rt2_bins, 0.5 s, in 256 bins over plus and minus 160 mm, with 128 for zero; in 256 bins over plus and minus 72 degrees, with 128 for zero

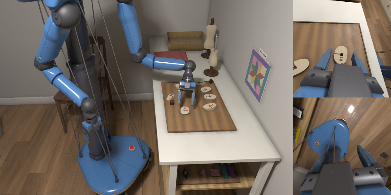R 92 -216 732, 0 0 -100, -27 -96 0, 94. L 494 149 864, 20 -68 -71, -96 -29 0, 66. Base. Camera 835 -899 1683, -40 71 -58, 88 48 -3

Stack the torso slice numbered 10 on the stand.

0 128 128 128 128 128 128 0 131 118 104 128 128 128 91 128 128 128
